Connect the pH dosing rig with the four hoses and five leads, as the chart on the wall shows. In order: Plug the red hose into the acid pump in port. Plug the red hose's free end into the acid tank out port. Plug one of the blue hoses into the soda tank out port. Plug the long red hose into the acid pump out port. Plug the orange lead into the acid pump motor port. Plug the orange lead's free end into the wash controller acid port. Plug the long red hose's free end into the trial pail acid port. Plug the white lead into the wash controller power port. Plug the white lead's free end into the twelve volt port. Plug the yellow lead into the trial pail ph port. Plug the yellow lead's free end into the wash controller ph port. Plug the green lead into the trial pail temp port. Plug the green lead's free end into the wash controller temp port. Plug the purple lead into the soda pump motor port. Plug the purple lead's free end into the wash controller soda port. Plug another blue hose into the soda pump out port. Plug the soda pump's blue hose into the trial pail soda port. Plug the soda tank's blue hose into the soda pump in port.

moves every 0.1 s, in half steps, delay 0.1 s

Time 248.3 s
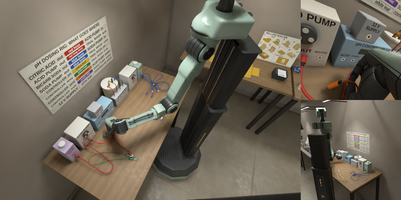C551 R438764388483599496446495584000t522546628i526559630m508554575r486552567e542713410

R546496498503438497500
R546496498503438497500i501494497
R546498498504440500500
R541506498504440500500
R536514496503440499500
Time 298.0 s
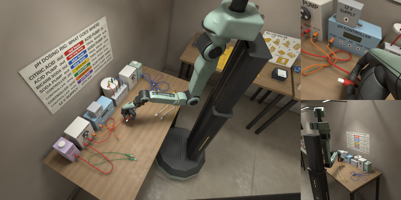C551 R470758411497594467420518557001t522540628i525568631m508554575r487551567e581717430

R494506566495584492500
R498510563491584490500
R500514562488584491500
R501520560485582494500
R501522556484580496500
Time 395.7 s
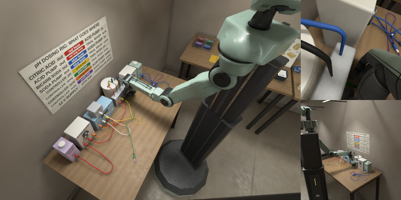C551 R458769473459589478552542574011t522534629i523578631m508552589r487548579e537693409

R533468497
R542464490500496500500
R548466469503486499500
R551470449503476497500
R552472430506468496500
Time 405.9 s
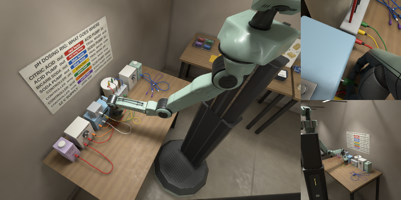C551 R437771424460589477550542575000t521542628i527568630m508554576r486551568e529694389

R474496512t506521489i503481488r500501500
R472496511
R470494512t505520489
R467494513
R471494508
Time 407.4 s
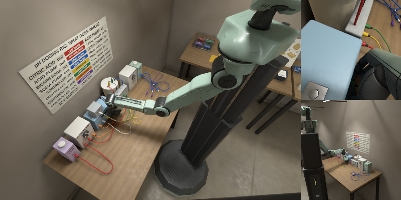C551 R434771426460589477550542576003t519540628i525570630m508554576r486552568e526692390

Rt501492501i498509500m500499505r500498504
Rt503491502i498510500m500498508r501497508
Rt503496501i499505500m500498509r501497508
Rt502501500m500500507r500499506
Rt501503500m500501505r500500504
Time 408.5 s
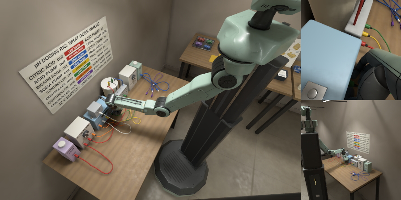C551 R434770426460589477550542576011t522535629i523578630m508552589r487549579e527693390

R537464497
R549460495
R546466496
R536476501500498500500
R535488521503490497500
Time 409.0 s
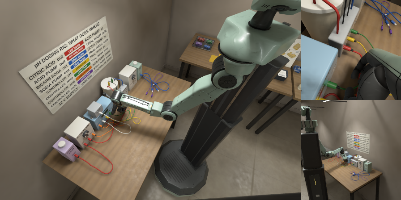C551 R446760425459589477549542576011t522535629i523578630m508552589r487549579e539700387

R538496546508480496500
R547500573512470496500
R559500593515462495500
R565500599517456496500
R567502600519454494500
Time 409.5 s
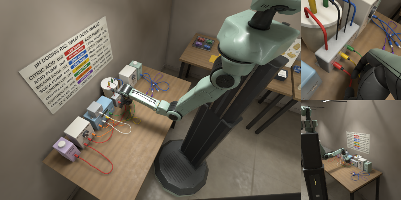C551 R459760443469592476529533590011t522535629i523578630m508552589r487549579e547703390

R563502594518452496500
R560502586518452498500
R557504581518454498500
R554504578517456500500
R553506571515456501500
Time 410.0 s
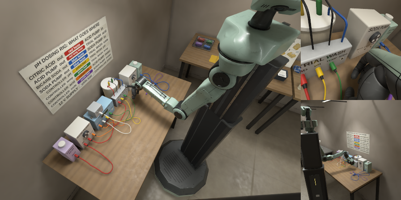C551 R476761468482596480485517597011t522535629i523578630m508552589r487549579e559706394

R552506566515456501500
R549508563515458501500
R549508559514460503500
R551510558512462502500
R553514554512462502500
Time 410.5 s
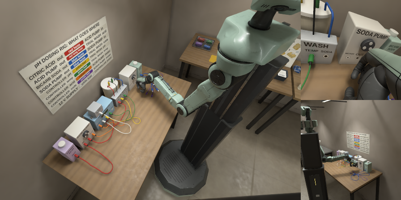C551 R491763488488598487444504583011t522535629i523578630m508552589r487549579e566706401

R553516552511462504500
R552514549511462504500
R548516543510464502500
R536518535508472501500
R521522518504486501500
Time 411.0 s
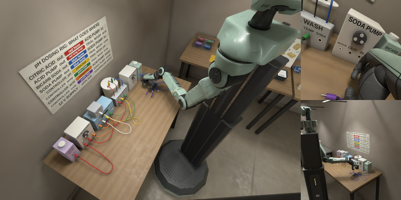C551 R504767500489599491421496562011t522535629i523578630m508552589r487549579e568703410

R509520505502494501500
hold
R500500500
hold
hold
R495502490492492499500
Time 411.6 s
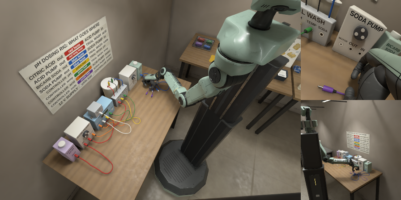C551 R505771502488599492418495558011t522535629i523578630m508552589r487549579e569702413

R491506478485482501500
R488508468478476501500
R488510464477472498500
R491512473482478497500
R495516485489488500500
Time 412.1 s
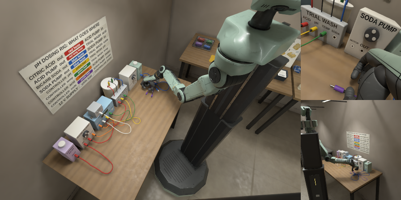C551 R503772495492597476410503543011t522535629i523578630m508552589r487549579e566698421

R498522495496496500500
R497528501
R497530501
R497530501
R497518501
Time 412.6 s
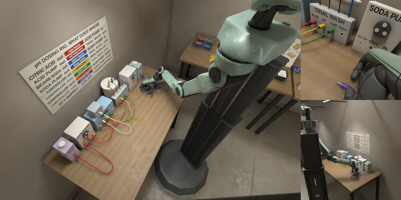C551 R502779493494595471408505538011t522535629i523578630m508552589r487549579e564694427

hold
hold
hold
R499504497t500501500i500499501
R499506497501500503500t500504500i500496500
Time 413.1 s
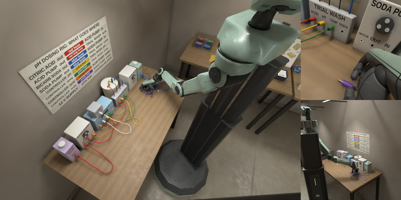C551 R502781493493596471408505538011t522535629i523578630m508552589r487549579e563693428

R500506496i500496501
Rt500504500i500496501
Ri500496501
Ri500495500
Rt500502500i501495500
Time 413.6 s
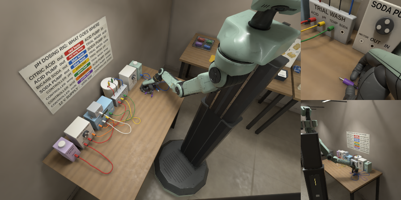C551 R501781493492596472408503538004t522539629i524573630m508552589r487549579e563693428

Rt500502500i501495500
Rt500503500i500496500
Rt500501499i500499499
Rt501506497i501495497m500500497r500500498
Rt502510495i502491495m500500496r500500496
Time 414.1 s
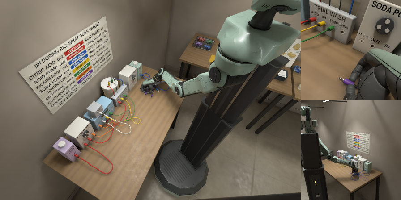C551 R502781493492596472408504538000t522541628i525568630m508552589r487549579e563694428

Rt502511495i502490495
Rt502511495i502489495m500500496r500500497
Rm500500496r500500497
Rt501511496m500500496r500500497
Rm500500496r500501497
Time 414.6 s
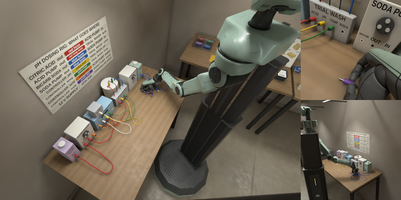C551 R502782493492596472408504538000t523542627i526566629m508552582r487549574e563694428

Rm500500496r500501497
hold
Rm500501497r500501497
R501494498
R501476498t502509496i501491496m500501498r500501498
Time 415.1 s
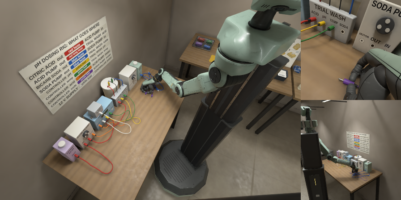C551 R502782493492596472408504538000t522543627i526567630m508553577r487550570e563694428

R498460499500506500500t502507497i501493496m500501499r500501498
R496456499499516497500t502503499i500496498
R495458496496530494500t501504498
R493456497495542492500t501506498i500495497
R491458497493550489500t501507497i501493497
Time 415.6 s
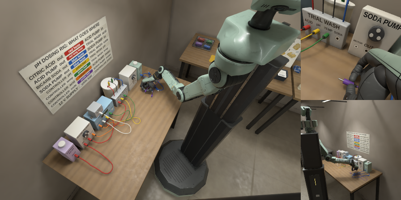C551 R501772492491595472413506550000t522542628i525567630m508554576r487551567e566699419

R489466496492552488500t502508496i501493496
R489476496491554490500
R491480497490554492500t502509497i502492496
R489488496489556494500
R486494497488558493500
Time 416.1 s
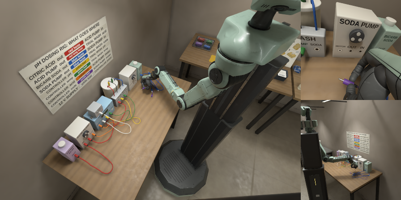C551 R498763491484594470454520587000t522542628i525567630m508554576r487551567e565704407

R487498495486558493500
R487500495487560495500
R487504495486562497500
R487506495485562501500
R486506497485564501500
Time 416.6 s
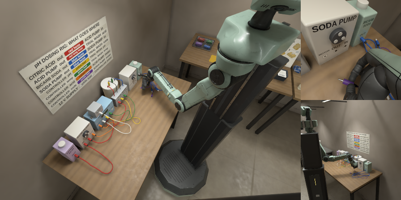C551 R494763490472592471503531595000t522543628i526567631m508554576r487551567e561703406

R486510497487558501500
R485514499489546502500
R487520501493532502500
R485524507497514501500t502505498i500494497
R485524505t502503499i500496498
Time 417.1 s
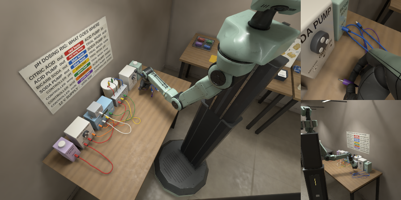C551 R490766490458588478546542579000t522543628i526567631m508554576r487551567e556701409

R492512504r500500501
R500502500500500500500
Ri500496498m500500501
hold
hold
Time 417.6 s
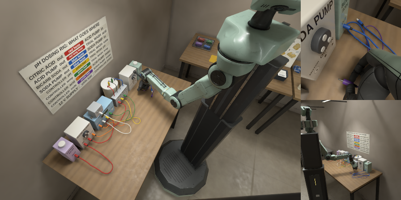C551 R488769491457588478546542578000t523542629i525567631m508554576r487551568e555700410

R482502508
R465504519501498503500
R461502524503496503500
R464502521t501506497i501495497
R468500516i501494497
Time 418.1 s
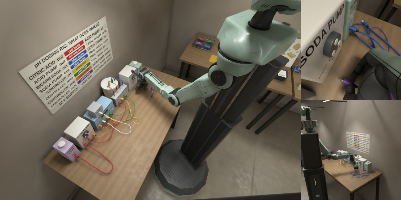C551 R482770494456587478544542579000t523542629i525567631m508554576r487551568e551697414

R476498512t501507496i501493496
R487498506t502506497i501494497m500500499
Rt502504499i501496498
hold
Rm500500501
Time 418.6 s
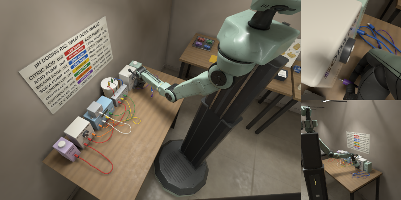C551 R476770497456587478544542579000t523542629i525567631m508554576r487551568e546693418

Rt501504498
hold
hold
hold
hold
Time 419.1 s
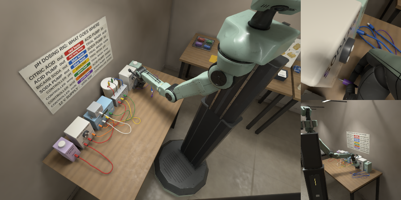C551 R476770497456587478544542579000t523542629i525567631m508554577r487551568e546693418

R497500501
R494500504
R489498507
R486498508
hold
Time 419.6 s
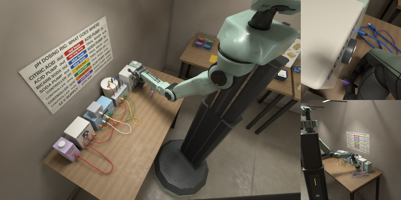C551 R475770498456587478544542579000t523542629i525567631m508554577r487551568e545692419

R497500501
hold
hold
Rt502507497i501493496m500499501r500500501
R497500501499500502500t502510496i502491495
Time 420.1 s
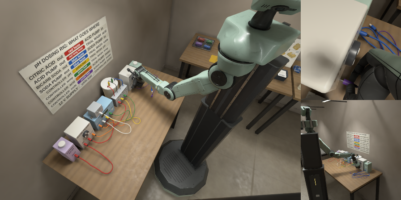C551 R474770498456587478544542579000t523542629i525567631m508554577r487551568e544691420

R495500502500500504500t502512494i502488493m500500499
R492500505502502505500t502514493i502487492r500500499
R488498504504504506500t503516492i503485491
R487498506504504506500t504518491i504483489
R485498507504504506500t504519490i504481488
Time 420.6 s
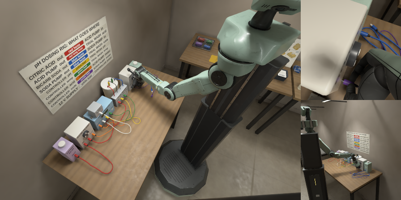C551 R473770499452586480544542579000t522543628i525567630m508554576r487551568e544692420

R483496506504504506500t505520489i505480487
R482494508502502505500
R479494509502500505500
R477492511
R474492512t504520489
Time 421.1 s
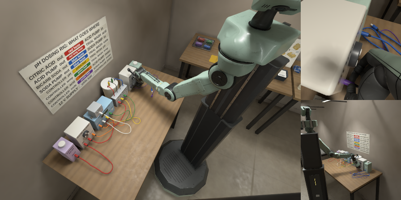C551 R471770500449584483544543579000t521544628i525567631m508554576r487551567e544692419

hold
hold
hold
hold
R494498504t504510495i502489494
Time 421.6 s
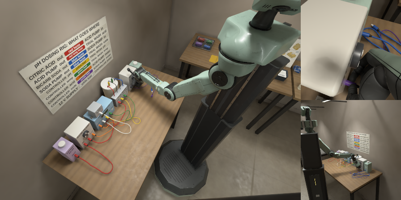C551 R470770500449584483544543579000t518544628i524567631m508554576r487551567e544691420

R504502500t500499500i500499500
R505502498i500501500
hold
R503502499t500500499i500501500
R503502499t500499500i500501500
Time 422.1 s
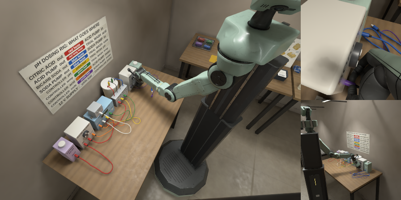C551 R470770500448584484543542580000t518542628i524569632m508554576r487551567e545693418

Rt500495500i499505500m500500501r500500501
Rt502490501i499511499m500499506r500498506
Rt504490501i499509499m500498509r500499506
Rt503496500i499504499m500498509r500499506
Rt502501500m500500507r500499506
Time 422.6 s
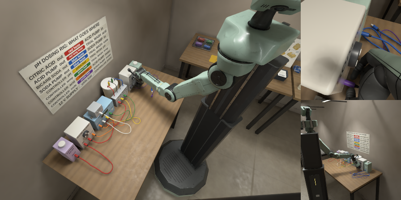C551 R471770500448584483543542579013t520533629i523578631m508552582r487550572e545693418

R502498501i500499500r500499505
Rm500501503r500499504
hold
hold
R511488500
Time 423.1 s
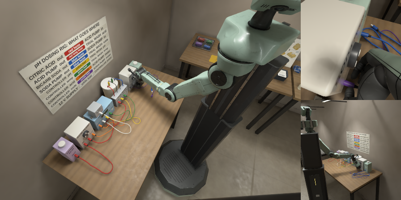C551 R471770500448584484543542579012t522534629i523578631m508553589r487548579e545693418

R523476500
R538468495
R548466492
R548468492
R541474492500498500500
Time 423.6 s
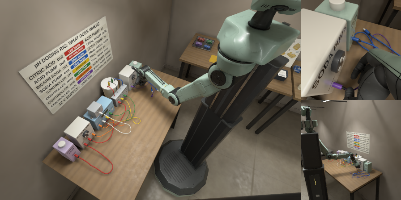C551 R482762499448584484544542580012t522534629i523578631m508553589r487548579e553698413

R537484499501488496500
R538494508505476493500
R544500512512462492500
R555502514514450490500
R552502504516444491500
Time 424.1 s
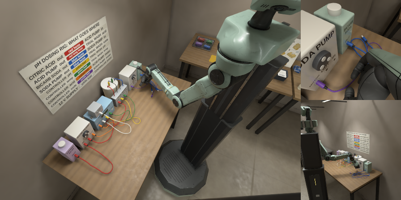C551 R492760500457588478526535590012t522534629i523578631m508553589r487548579e558701411

R544506491517442494500
R538508484518442496500
R535508481518444496500
R532510478518444498500
R529510479517444500500
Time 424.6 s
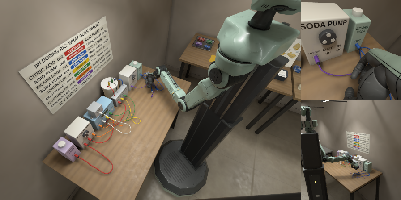C551 R505762497475594475475519595012t522534629i523578631m508553589r487548579e567704407

R528510483518444498500
R525510484520444499500
R522512491520444499500
R520514499522444498500
R518512504522446498500
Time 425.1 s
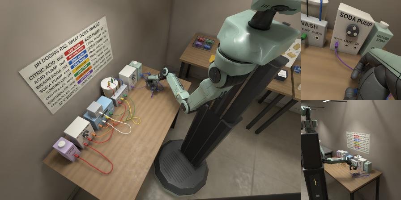C551 R512765494488598483429503571012t522534629i523578631m508553589r487548579e572706404

R517512506520454499500
R511514506515466499500
R506520502509482499500
R502518501504494501500
R502510501
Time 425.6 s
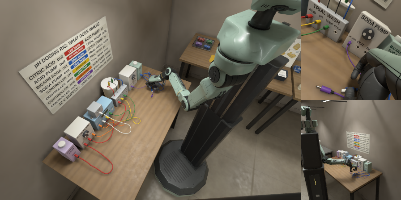C551 R515770495493600495411496544012t522534629i523578631m508553589r487548579e573705408

R500502500500500500500
hold
hold
R500502487495494502500
R502506473487486506500
R502508460482482508500
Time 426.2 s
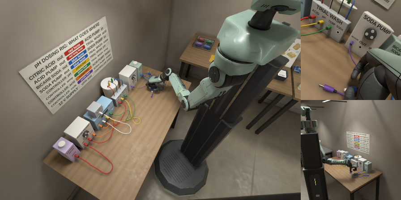C551 R515771492491599490408495540012t522534629i523578631m508553589r487548579e573704409

R503510458482480508500
R502514471487486506500
R499518485492494504500
R498524493
R500528500
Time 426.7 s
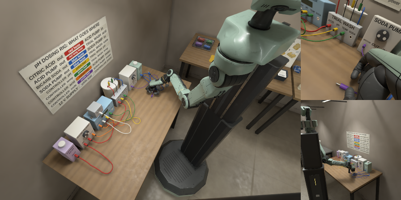C551 R515775485487597479405494531012t522534629i523578631m508553589r487548579e574703411

R500530500
R499528502
R500518500
hold
hold
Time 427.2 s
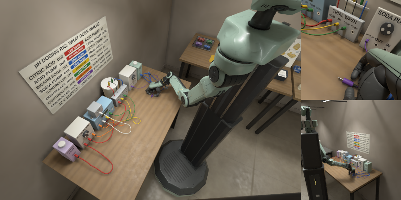C551 R515781485488597479405495531012t522534628i523578631m508553589r487548579e573702414

Rt500500501
Rt500501501i500498500
R501504498t500504500i500495500
Rt500504500i501495500
Rt500504500i501495500
Ri501495500
Ri501495500
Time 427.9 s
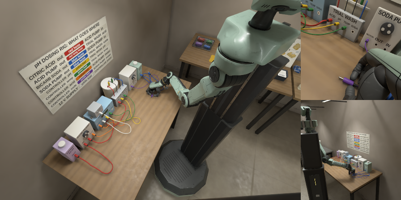C551 R516781485488597479405495531005t522538628i524573631m508553589r487548579e573703414

Rt499502501i500495500
Rt500502501i500495500
Rt500504501i500499500
Rt500502499i500498498
Rt500506497i501493496m500500497r500500497
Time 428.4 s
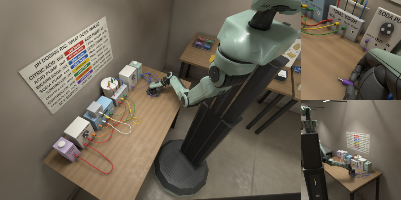C551 R516781485488597479405495531001t522540629i525567631m508553589r487548579e573703413

R498502499t501510494i502488493m500499496r500500496
R496490494499502497500t501510495i502490494
R491476484499504497500t501510496i502490495m500500496r500500497
R484468468498510495500t500506498i501493497m500500496r500500497
R475466452496516492500t500505499i501495498m500500496r500500497
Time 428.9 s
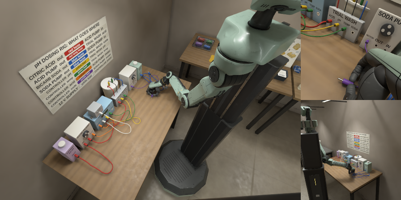C551 R514778483489597478406497533000t522542628i525566630m508552584r487548575e573705408

R466466436495522490500t501506498i501494497m500500496r500501497
R459466427494528487500t501507497i501493496m500500496r500501497
R456468430492534488500t502508496i502492495m500500496r500501497
R455470436491538490500t502509496m500501497r500501497
R456472441491540490500i502491495m500501498
